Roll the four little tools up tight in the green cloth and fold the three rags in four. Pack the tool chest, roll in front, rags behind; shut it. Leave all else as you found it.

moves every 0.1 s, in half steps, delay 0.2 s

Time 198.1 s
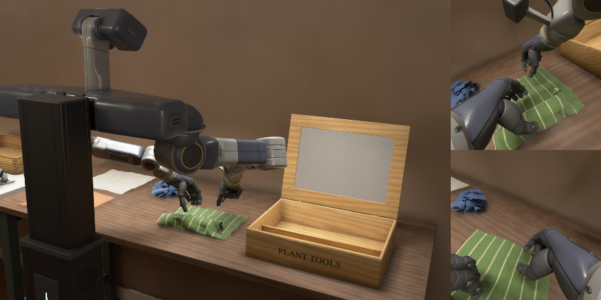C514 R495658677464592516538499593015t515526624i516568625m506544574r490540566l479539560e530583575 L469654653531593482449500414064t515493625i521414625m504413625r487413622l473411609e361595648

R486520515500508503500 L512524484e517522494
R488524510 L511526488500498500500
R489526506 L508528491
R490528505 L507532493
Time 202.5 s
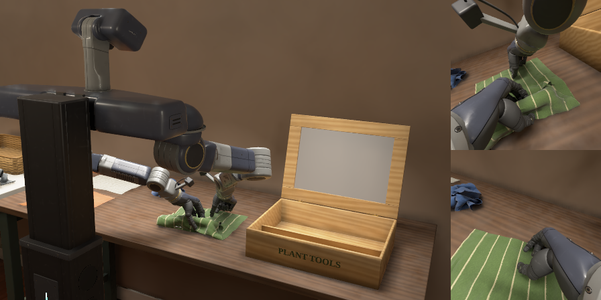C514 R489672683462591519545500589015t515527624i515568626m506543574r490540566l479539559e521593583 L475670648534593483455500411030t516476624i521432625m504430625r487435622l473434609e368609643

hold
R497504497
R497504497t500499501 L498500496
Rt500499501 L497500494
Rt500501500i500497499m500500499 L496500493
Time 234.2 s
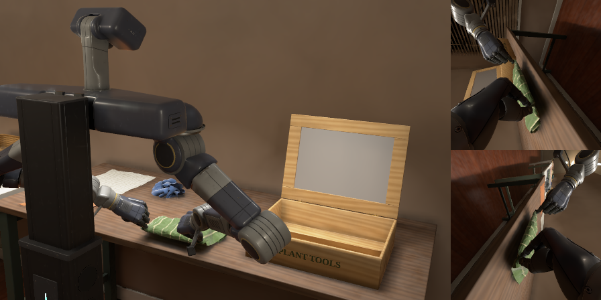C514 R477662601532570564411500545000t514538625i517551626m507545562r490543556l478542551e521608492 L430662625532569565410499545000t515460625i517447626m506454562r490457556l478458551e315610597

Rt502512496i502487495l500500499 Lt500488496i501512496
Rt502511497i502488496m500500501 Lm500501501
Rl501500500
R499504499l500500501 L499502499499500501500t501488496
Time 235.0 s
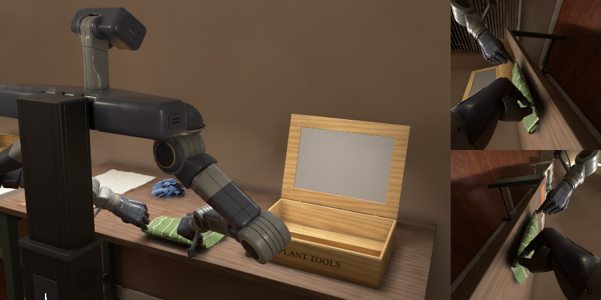C514 R477663601532570564411500545000t514537625i518551626m507545563r490543556l478542551e522609493 L430663625532570564411500545000t515461625i516447626m506455563r490457556l478458551e316610598

R499524499489500506500t502513496i502486495 L499524499490500505500t501486495i502514495l501500500
R500520497492500503500t502515495i502484494 L499518499490500505500t502484495i503515494
R500516497493500502500t501513496i500486495 L499514499493500504500t501486495i502514495
R500508497496500502500t501515495i499485494 L499508499t502484495i503516494l500500499
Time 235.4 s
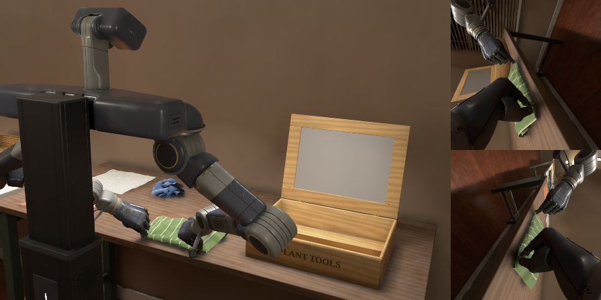C514 R477669601528577558411499545000t515537625i519551626m507545563r490543556l478542551e526608498 L430669625529576558411500545000t515461625i516447626m506455563r490457556l478458552e318610604

Rt501517494i500483493 L499504499t502483494i503518493
Rt503515495i503485494m500501499 Lt502485495i503516494m500499499
Rt501513496i500487495 Lt501487496i502514495
Rt501516495i501485494 Lt500484495i501517494
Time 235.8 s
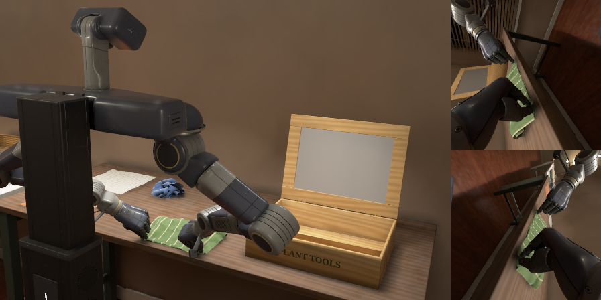C514 R477671600527579555411500545000t515537625i519550625m507545563r490543556l478542551e527608500 L430672625527578556411499545000t515460625i517447626m506455563r490457556l478458551e319610607

Rt502514496i502487495 Lt501483494i502518493
Rt502511497i502490497m500499501 Lt501484494i502517493m500501501l500500501
R500500497t502503498i500500499m500499504r500499502l500500501 L496498499t501494497i501506498m500501504r500502502l500500502
R503500494t502492499i499513501m500499508r500498507l500499503 L493498499t499508499i496488501m500501508r500501504l501502507
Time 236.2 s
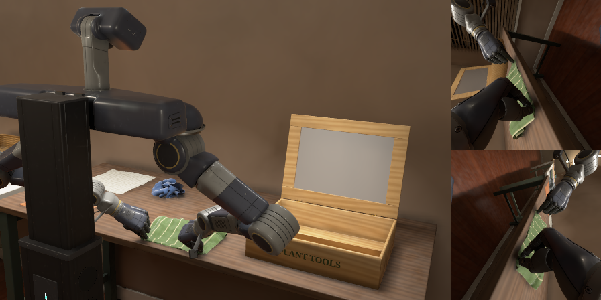C514 R477671600527579555411500545000t514537625i517550625m507546562r490543556l478542551e527608500 L430672625527578556411499545000t515460626i516447626m506454562r490457556l478458551e319610607

Rt501486499i498519500m500501508r500498509l501498505 L489504500t500515499i491480500m500499508r500502508l501502504
R501498496t500485500i498517500m500499504l500499504 L494500500t502518500i495480499m500500506r500501505l500501503
R501498496t500492500i499509499m500500502r500500504 L496498499t501511500i498490499m500501504r500500502l500500502
R503498494m500500502l500500502 L496498499t500504500m500501503r500500502
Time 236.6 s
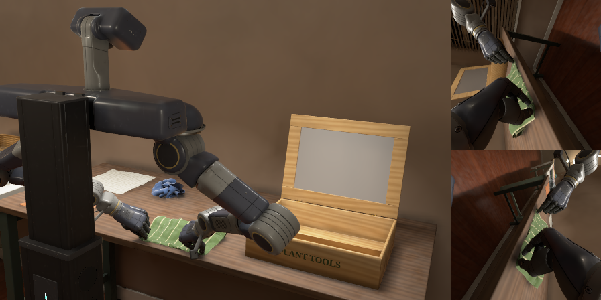C514 R478672600527579555411500545007t515532624i516561626m507544570r490540562l478540554e527607499 L428672625527578556411499545004t515467625i517440626m506456570r490459561l478460556e318609606

R504498496 L496498499
R504498496l500500502 L494498497t500499500i500501500m500500501r500500502l501500502
R501498496m500499501 L493498499r500500502
R501498496l500500501
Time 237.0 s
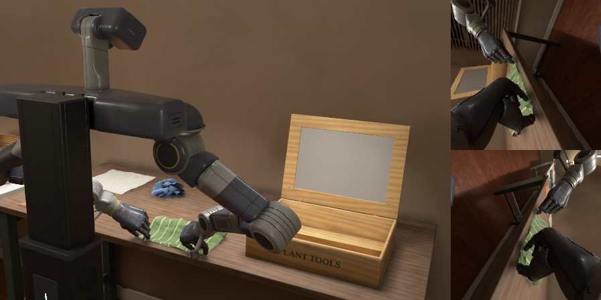C514 R479671599527579555411500545019t515524624i515570625m507544572r490540566l478540557e528606499 L428672625527578556411499545019t515477624i515429625m506456574r490459564l478460558e317608607

Rm500499501 Ll500501501
Rl501499501
hold
hold
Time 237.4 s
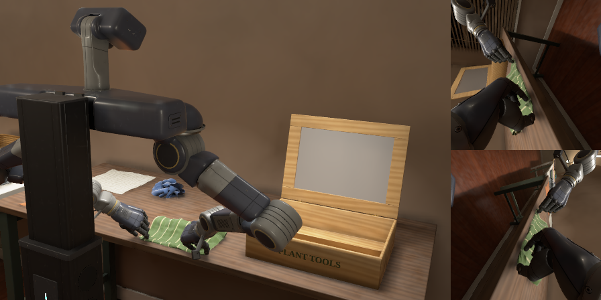C514 R479671599527579555411500545019t515524624i515570625m507544573r490540566l478540559e528605499 L427672625527578556411499545018t515476624i515430625m506456574r490459566l479460559e317607607

R501484496494500503500 L496484499493500502500
R504468496489500506500 L493466502486500506500
R507454498480500509500 L493452504480500509500
R511446502478502512500e557412565 L496446510476498511500e515418583
R513450512481512515500e535434547 L502452518476488505500e515440558
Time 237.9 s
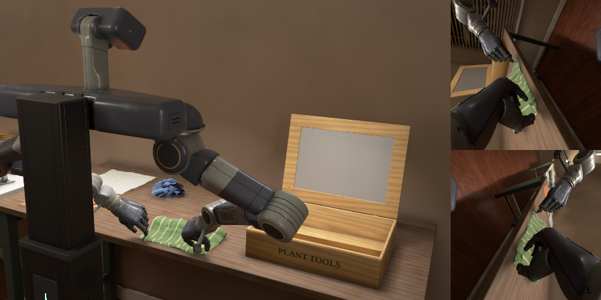C514 R480667598525583550411500545019t515524624i515570625m507543574r490540566l479539560e532600502 L426667625525583550411500545018t515476624i515430625m506456574r490460566l478461560e317602612

R515462522486522517500e513472524 L508462524479478499500
R516472526488528519500 L511470529479472496500
R518476531491530519500 L511476535479470496500
R520480535491530519500 L512480536479470496500
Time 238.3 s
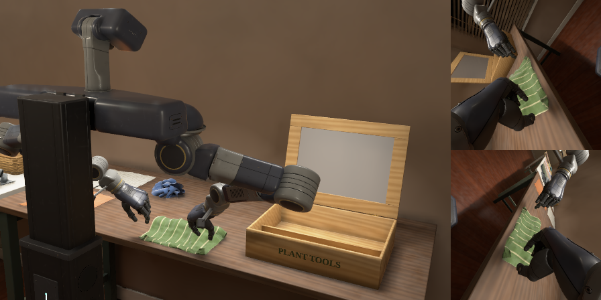C514 R483658601518591536416495555019t515524624i515570625m507543574r490540566l479539560e541587511 L427658629518591537406504534018t515476624i515430625m506456574r490460566l478461560e320589625

R520480535491530519500 L514480538481470496500
R520480535491530519500 L514480538481470496500
R518480533491530519500 L512480536480470495500
R519480532489530517500 L512478536480470495500
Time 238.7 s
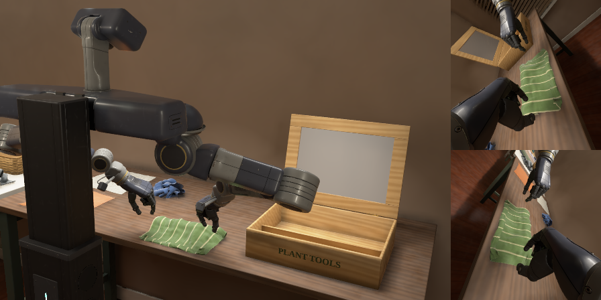C514 R487653608512596525432489573019t515524624i515570625m507543574r490540566l479539560e541588514 L430654637513596526401510511018t515476624i515430625m506456574r490460566l478461560e321590627

R519480532489528517500 L512480536479470496500
R521480533491528519500 L512480536479472496500
R520480535491530519500 L512480536480472495500
R520480535489530517500 L512480536480470495500
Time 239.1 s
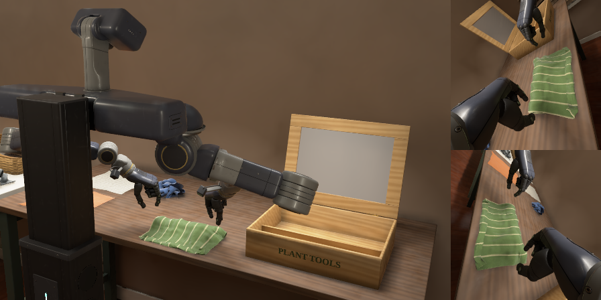C514 R491649616502599516451487586019t515524624i515570625m507543574r490540566l479539560e541591518 L433649645511599512402513487018t515476624i515430625m506456574r490460566l478461560e324593628

R519480532491528516500 L511480535480470498500
R518482528492526517500 L511480532483474498500
R515484525492522514500 L509484528486478498500
R510488518493518510500 L506488520489482498500
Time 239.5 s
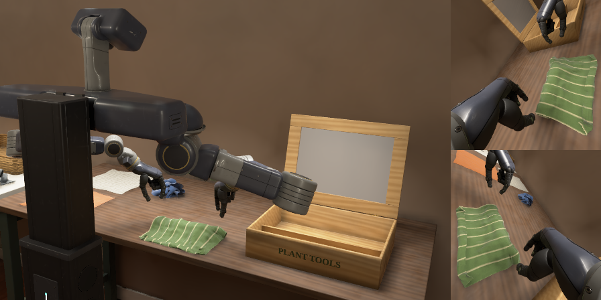C514 R495646622493599509471489595019t515524624i515570625m507543574r490540566l479539560e541593522 L435646652512599500406511466018t515476624i515430625m506456574r490460566l478461560e327594631

R507492512497512506500 L503492514491488497500
R504496504500506503500 L500496506
Re502494504
L500498497
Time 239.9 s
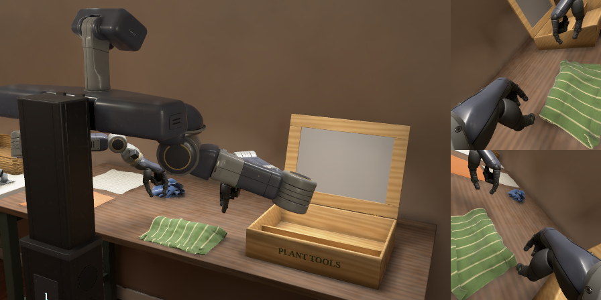C514 R497643626485599506485491598019t515524624i515570625m507543574r490540566l479539560e541594526 L437643657514599493412509453018t515476624i515430625m506456574r490460566l478461560e330595633

hold
hold
Lt500504501i500495501m500500504r500501501
R499498499 Lt500515502i500483502m499498519r500502512l501501504
Lt500526501i501476501m498478542r499492537l501500525
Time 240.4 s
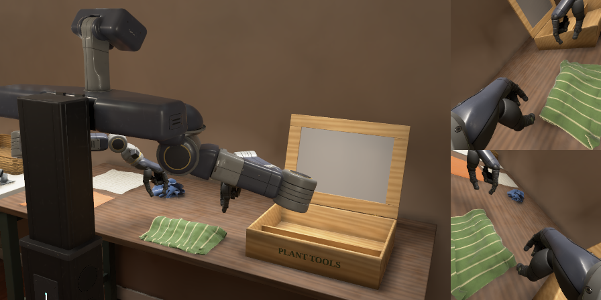C514 R498643627485599507486491599019t515524624i515570625m507543574r490540566l479539560e542593526 L437643657514599492412509453018t515476624i515430625m506456574r490460566l478461560e330595633

Lt500528498i505473498m496445545r495461553l497476545
Lt500522496i503483497m498447529r498435541l493445540
Li504489497m500464508r499450519l493441518
Lm501482500r501474501l495457497
